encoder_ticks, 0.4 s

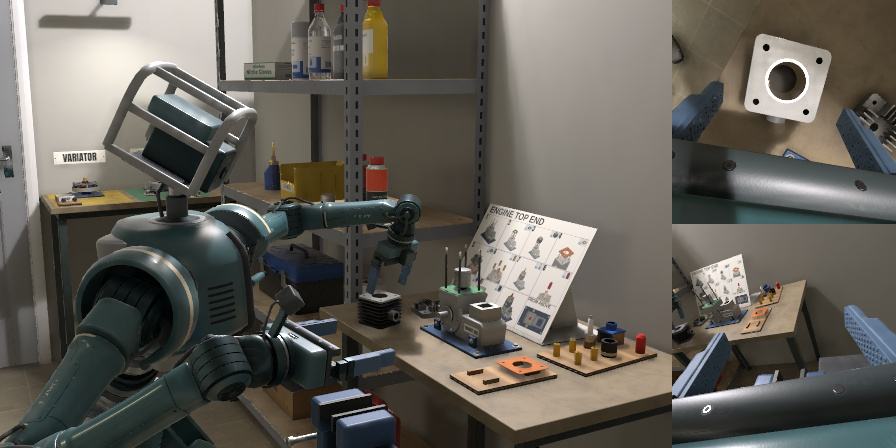R joints -19 60 41 127 -56 47 -35, 402 -283 266, 63 77 -7, 77 -63 -9, 110. L joints 76 89 -70 88 -101 111 143, 318 601 107, -27 17 -95, 55 84 0, 110. Torso joints 258. Base. Camera 583 -1253 612, -20 96 -18, 98 21 -1
1828,2729,2509,3493,1414,2581,1651,110,2914,3060,1249,3045,894,3312,3675,110,258,0,0,2048

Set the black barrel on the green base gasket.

1828,2729,2509,3493,1414,2581,1651,110,2898,3070,1239,3048,898,3284,3674,110,258,0,0,2048
